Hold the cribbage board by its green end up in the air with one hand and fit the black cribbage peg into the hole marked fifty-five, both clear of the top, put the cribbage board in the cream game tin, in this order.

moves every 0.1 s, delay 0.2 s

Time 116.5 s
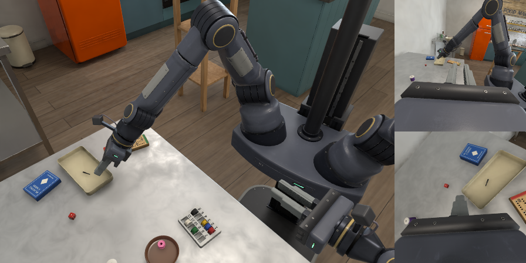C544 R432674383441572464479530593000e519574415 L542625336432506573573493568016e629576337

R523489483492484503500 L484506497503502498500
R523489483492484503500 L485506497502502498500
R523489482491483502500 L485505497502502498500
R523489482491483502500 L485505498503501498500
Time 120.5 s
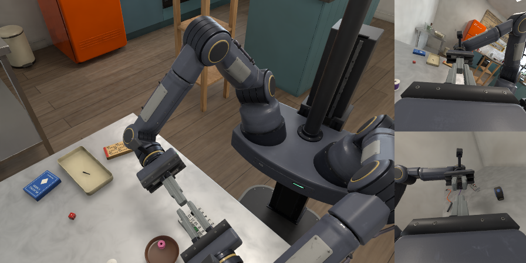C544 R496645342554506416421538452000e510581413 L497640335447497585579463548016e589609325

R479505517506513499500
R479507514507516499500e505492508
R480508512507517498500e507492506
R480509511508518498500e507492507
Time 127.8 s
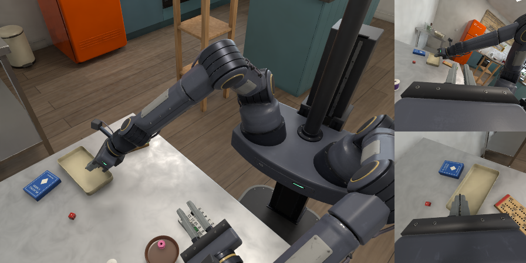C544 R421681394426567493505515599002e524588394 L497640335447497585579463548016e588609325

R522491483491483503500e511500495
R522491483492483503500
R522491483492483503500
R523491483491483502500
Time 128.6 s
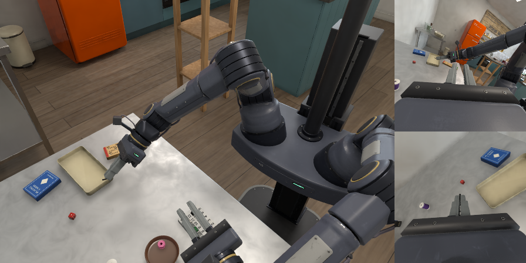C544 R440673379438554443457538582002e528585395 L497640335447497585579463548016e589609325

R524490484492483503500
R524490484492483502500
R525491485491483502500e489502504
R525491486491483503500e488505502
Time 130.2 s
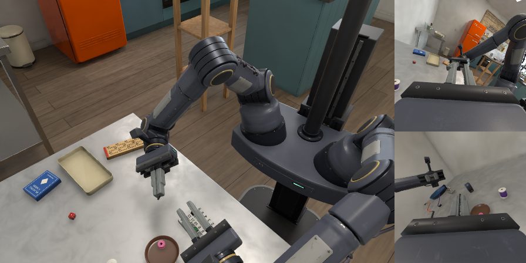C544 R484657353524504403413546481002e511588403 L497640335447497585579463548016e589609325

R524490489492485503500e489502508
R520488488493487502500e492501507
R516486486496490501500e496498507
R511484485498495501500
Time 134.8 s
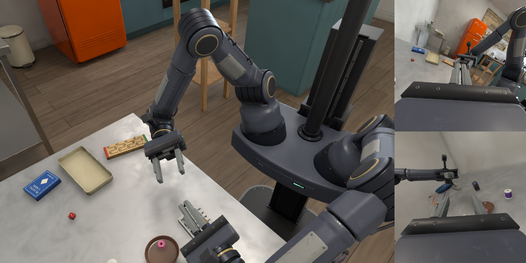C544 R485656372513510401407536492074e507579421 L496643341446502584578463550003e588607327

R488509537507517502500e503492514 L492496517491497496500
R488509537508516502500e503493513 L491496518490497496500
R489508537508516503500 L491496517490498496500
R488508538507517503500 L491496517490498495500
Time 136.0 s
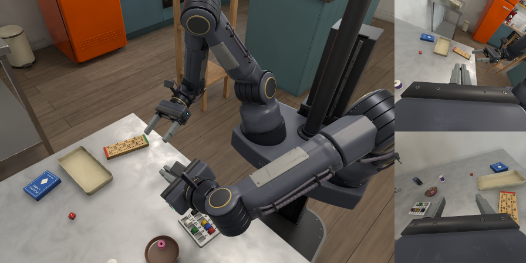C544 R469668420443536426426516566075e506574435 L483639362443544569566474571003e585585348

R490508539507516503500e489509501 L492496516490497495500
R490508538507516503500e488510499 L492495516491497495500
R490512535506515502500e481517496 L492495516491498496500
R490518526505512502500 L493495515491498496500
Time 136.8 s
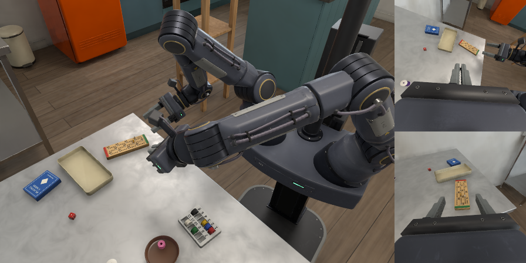C544 R458683444419540458454500589075e489591433 L476636374446567551558486580003e581579366

R499510499
R501503499
hold
hold
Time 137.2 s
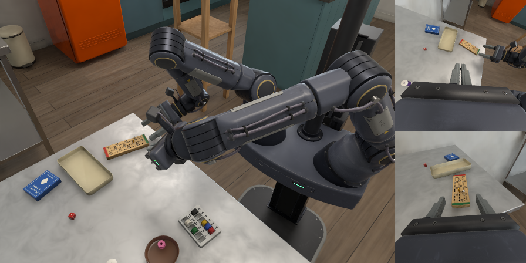C544 R457688443418540458455500589075e484598432 L476636374446567551558486580003e581579366

hold
hold
hold
R501498500
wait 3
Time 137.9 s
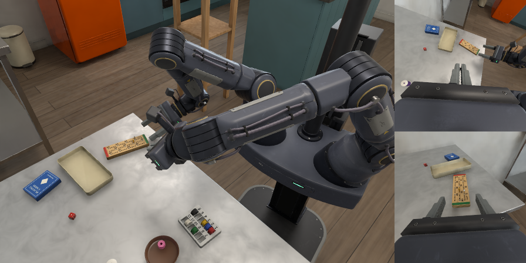C544 R457688443419540458455500589075e485597432 L476636374446567551558486580003e581579366

R498503498
R494507495e498507491
R488512493501500500500e497511489
R484516491e495513489
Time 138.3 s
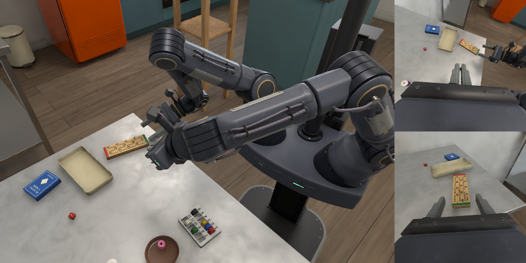C544 R455690442419541459455500589075e484599431 L476636374446567551558486580003e581579366

R486515492
R490512494
R495507497
R497504499
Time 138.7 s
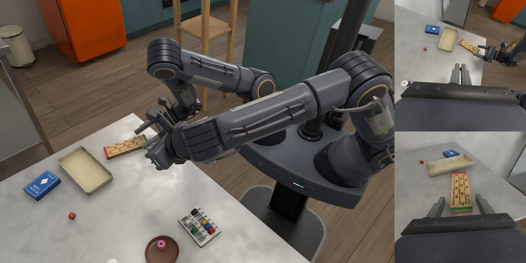C544 R449696439419541459455500589075e482604427 L476636374446567551558486580003e581579366

R500501500
hold
hold
R501500500500500500494
R501501500500500500460
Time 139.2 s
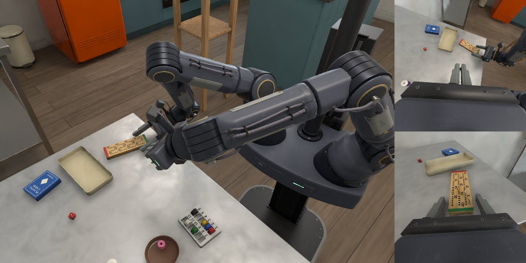C544 R448697438419541459455500589075e482605427 L476636374446567551558486580003e581579366

R501501500500500500460
R501501500501500500460
R500501501501500500460
R501500501500500500490
R501495501500501500490 L501500501
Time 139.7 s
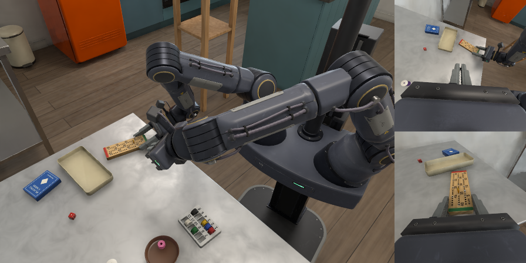C544 R449697438419541459455500589055e481605427 L476636374446567551558486580003e581579366

R501487500501500500490 L500500502
R504475495501498500500 L500501504500499500500
R509467488500495499500e526461500 L499502505
R515465478501490498500e534456500 L497503505
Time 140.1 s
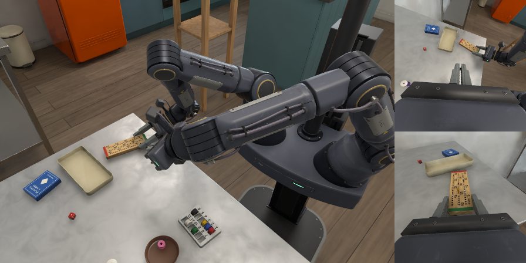C544 R448694438419541459454499589055e485598428 L475636375446567551558486580003e581579367

R520466470501486497500e540454504 L496503505
R524468465501483497500e545455510 L496503506
R526468462501482497500e551456517 L497504506
R527469462501482497500e553459527 L497504506
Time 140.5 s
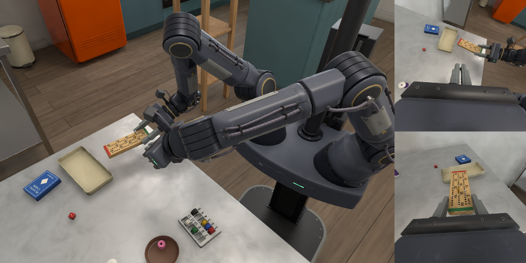C544 R455679427428545447440500580054e503578430 L473638377446567551558486580003e579581368

R526469462501482496500e553464539 L497503506
R524472467501483496500e546474547 L497503506
R522475471501485497500e536484556 L497504505
R518480476501488498500e523495565 L496508505
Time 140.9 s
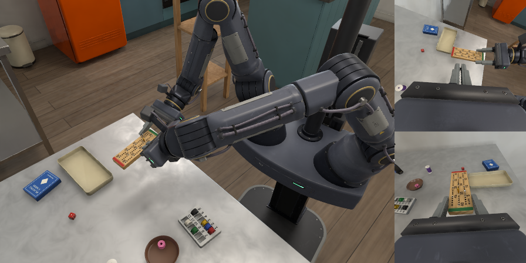C544 R466667411448550431421503561054e525563446 L471640380446567551558486580003e577582369

R514485482501491499500e510505569 L495512506
R508490490500495499500 L495517506
R504494496 L496519505
L498517503
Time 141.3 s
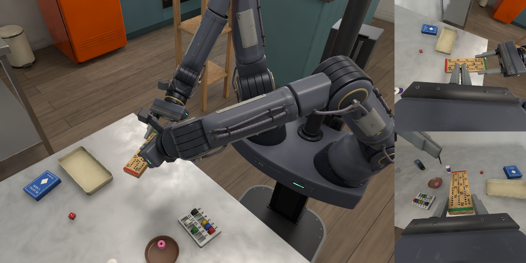C544 R473659402461553424412504548054e531563472 L469645382446567551558486580003e574585369

L499512502
L500506502
L501502501
L502501500
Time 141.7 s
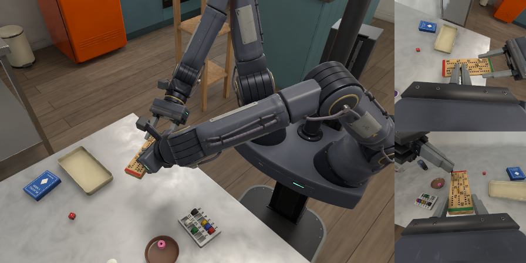C544 R473659401462553424412505547055e531564474 L467651383446567551558486580003e572587369

L502500500
hold
hold
hold
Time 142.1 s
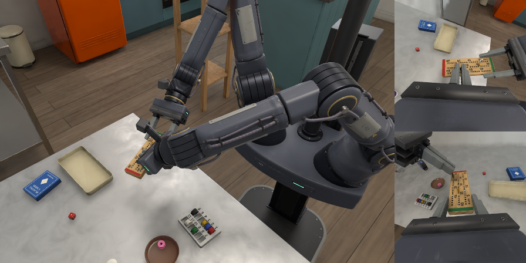C544 R473659401462553424412505547055e531564474 L467652384446567551558486580003e572587369

hold
hold
R502499501
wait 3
L502500500500500499500
L502501500
R502498500 L502502501500500499500
L503503501500500498500
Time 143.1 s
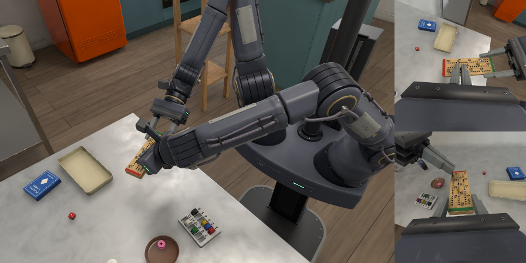C544 R473659402462553424412505547055e531564474 L467652383446568551557485581003e571587369

L503503501
L502503501
L502503500
L502503500
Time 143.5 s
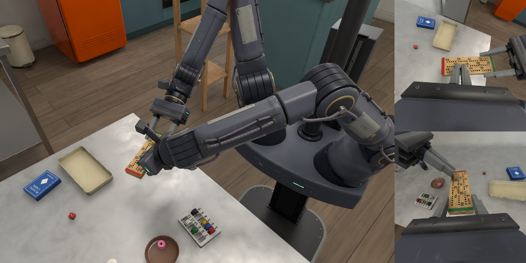C544 R473659401462553424412505547055e531564475 L467654384448568551557484580003e571588369

L502503500
L502503501
L502503500
L502503500
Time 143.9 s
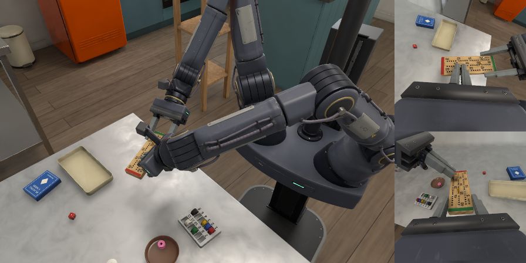C544 R473659401462553424412505547055e531564475 L468655384448568551557484580003e571588369

hold
L501501500
L501501501
hold
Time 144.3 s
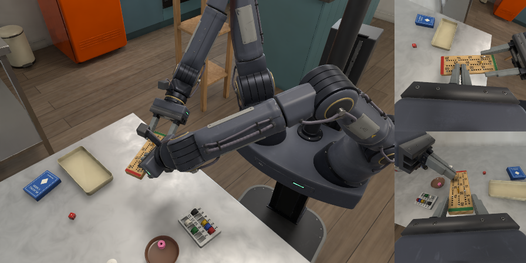C544 R473659401462553424412505547055e531564475 L468656384448568551557484580003e571588369

L502500500
hold
hold
L501499500500500500512
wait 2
L502500500
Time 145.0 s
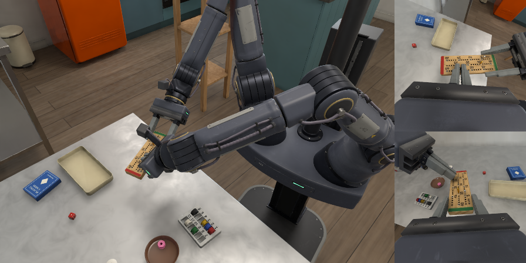C544 R473659401462553424412505547055e531564475 L468657384448568551557484580003e571588369

hold
hold
hold
L502494499
L503489497
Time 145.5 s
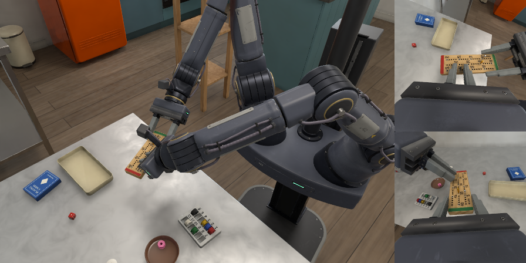C544 R473659401462553424412505547055e531564475 L468657384448568551557484580015e571588369

R501499500 L507480493
R499500500500502501500 L513474488
R495501499500506501500 L521469481e518482498
R490501498500510501500 L527467476
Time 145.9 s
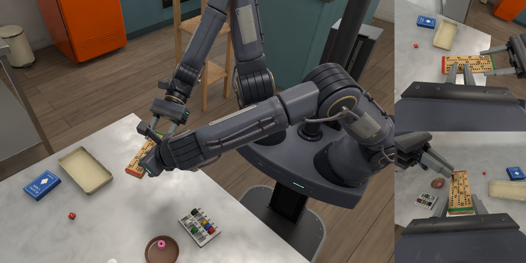C544 R473659401462553424412505548055e531563472 L469651382448568551557484580015e574585368

R484503498500514502500 L530465474
R480504499500518502500 L532466473
R479505499500519502500 L531467473
R479505499500518502500 L531466474
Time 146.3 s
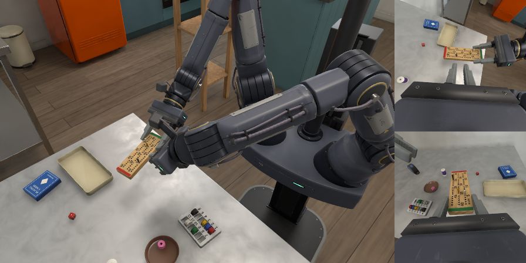C544 R467661401448552432422503562055e531560451 L481637371447568551557484581015e586576366

R478505499500519503500 L532466472
R479505500500519502500 L532467473
R480505499500519502500e515520437 L531467474
R480505500500518502500e525532423 L527470478
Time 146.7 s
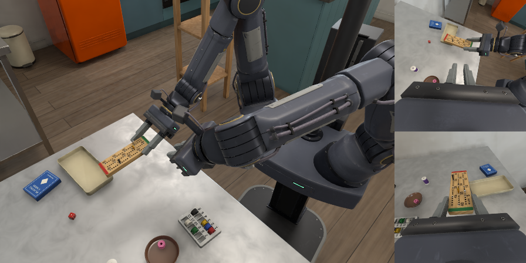C544 R457664400430550450442501582055e533564426 L494622359447568551557484581015e597570362

R481504500501517502500e534546416 L520479483
R482503499501517502500e536555423 L513487490
R482504499500518503500e533560435 L508492495
R482504500500518503500e526557452
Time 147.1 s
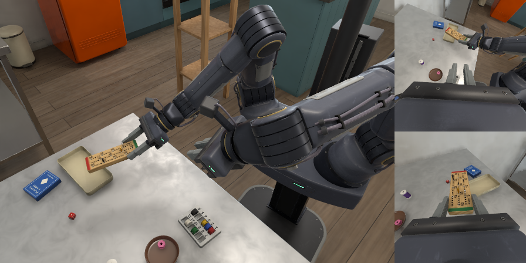C544 R448666400418549471466499594054e546582393 L504611350447568551557484581015e603568361

R481504501500518502500e518549466
R481504501500519502500e510540476
R481506501500519502500e502532483
R482506500500518502500e496524489
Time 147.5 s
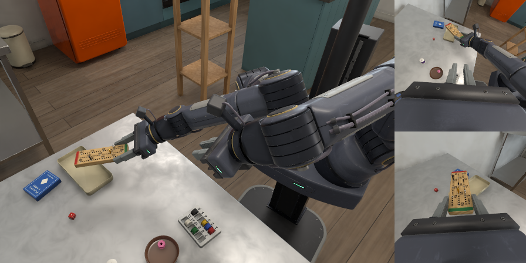C544 R438669399411546498497499600054e554603377 L505610349448568551557484581015e604568360

R482505501500518502500
R482505501500519502500
R482505501501519502500e477505499
R483505500501518502500e470499503
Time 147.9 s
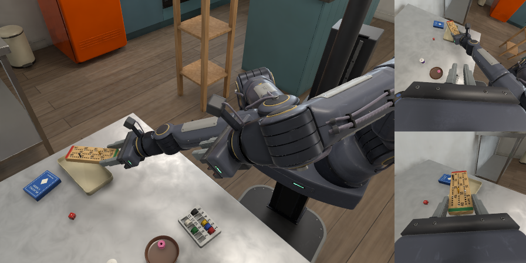C544 R431671399413544520521499598054e550611373 L505610349448568551557484580015e604568360

R483504500500518502500e466498506
R483505500500518502500e462500508
R483505500500518502500e460505508
R485507501500517502500e461510508
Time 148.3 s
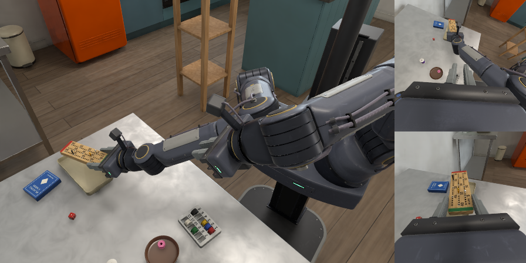C544 R423674399421542544548499588054e536611375 L505610349448568551557484580015e604568360

R489513501500513502500e466513507
R493519501500508501500e473515505
R497519501500504500500e481515502
R500515500e489512500
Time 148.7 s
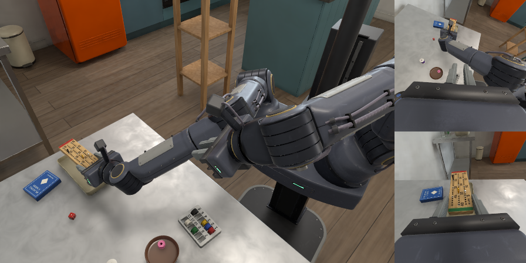C544 R416681399432540561567500574054e521615378 L505610349448568551557484580015e604568360

R501509500e494505501
R501502500500500501500
R501499501
hold
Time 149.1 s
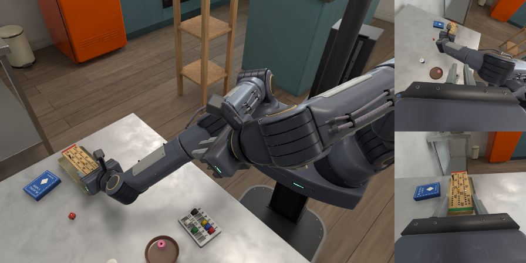C544 R416685399433540562568500573054e519618379 L505610349448568551557484580015e604568360

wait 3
R500498500
hold
hold
R501502501
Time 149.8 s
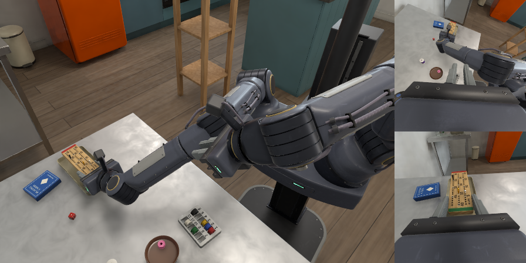C544 R416685399433540562568500573054e519618379 L505610349448568551557484580015e604568360

R501506502e493503502
R500511502e489504504
R499515503500501499500e486507505
R499517503e486508505
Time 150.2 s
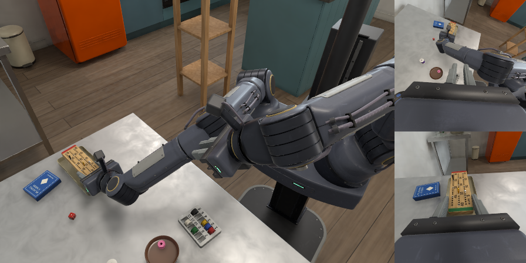C544 R416688399433540562568500573054e516618380 L505610349448568551557484580015e604568360

R499516503e489510503
R500513502
R500509502
R501504500
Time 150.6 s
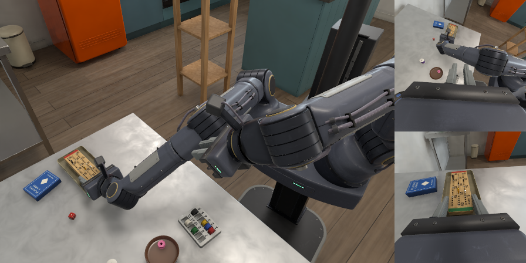C544 R415695400434540563569499573054e512622381 L505610349448568551557484580015e604568360

R501503500
hold
hold
R500499500500500500500
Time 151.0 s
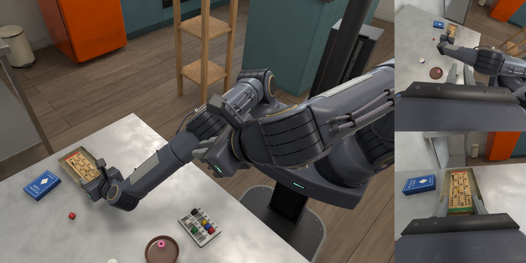C544 R415696400434540563569500573054e512623381 L505610350448568551557484580015e604568360

hold
hold
hold
hold
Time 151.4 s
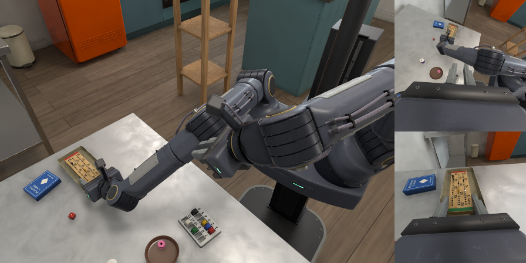C544 R414696400434540563569500573054e512623381 L505610349448568551557484580015e603568360

R502500501500500500510
R502500501500500500506
hold
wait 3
R501499501
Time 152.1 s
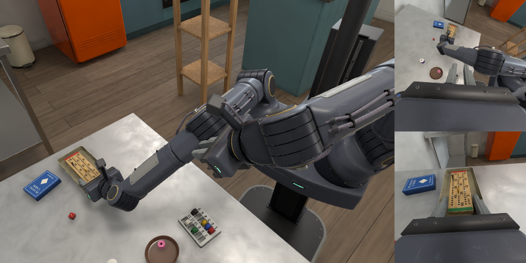C544 R415696400434540563569500573060e512623381 L505610349448568551557484580015e604568360

R501497500
R502492499
R504483498
R506474496
R510467492
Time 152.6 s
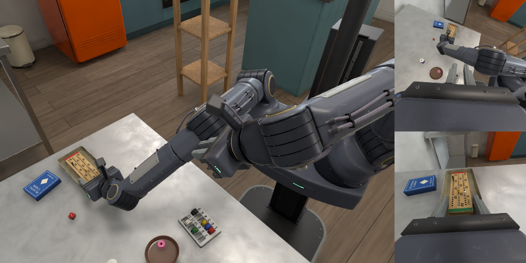C544 R416691399434540563569500573060e513620381 L505610349448568551557484580015e604568360

R515465487
R518465484
R518470485
R513478489e512490499
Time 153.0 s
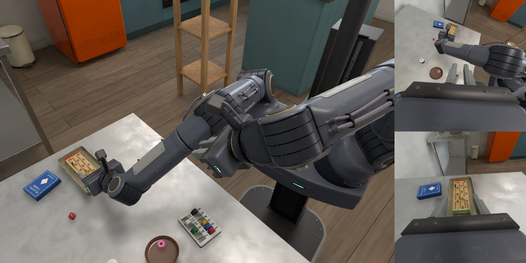C544 R421679394433541563569500573060e519609382 L505610349448568551557484580015e604568360

R508486493
R504493497
hold
hold
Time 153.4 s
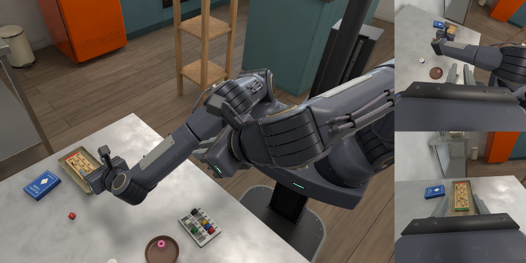C544 R425672390434540563569500573060e523605382 L505610349448568551557484580015e604568360

hold
hold
hold
hold
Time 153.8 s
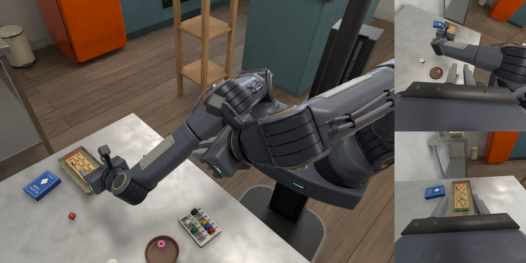C544 R425672390434540563569500573060e523605382 L505610349448568551557484580015e604568360

hold
hold
hold
hold
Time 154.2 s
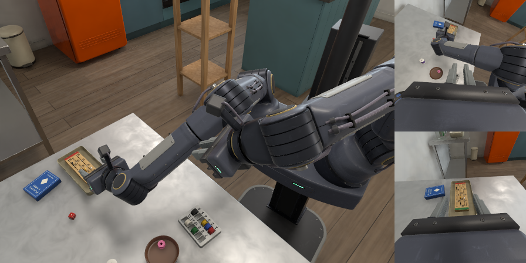C544 R425672390434540563569500573060e523605382 L505610349448568551557484580015e604568360

done
